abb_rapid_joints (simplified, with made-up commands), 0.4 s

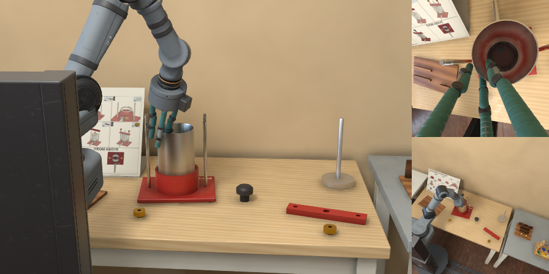R joints 5 40 24 126 37 40 47, 529 -154 186, 35 24 -90, 59 -81 1, 34. Torso joints 812. Base. Camera -1084 -455 723, 95 10 -31, 10 -100 -1
MoveAbsJ [5.3,40.0,24.0,126.1,37.2,40.2,47.3], v10, fine, tool0;
g_MoveTo 34.0;
Set_torso [812.3];
Set_base [0.0,0.0,0.0];

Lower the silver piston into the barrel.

MoveAbsJ [5.7,39.3,22.2,125.8,34.8,41.6,49.6], v30, fine, tool0;
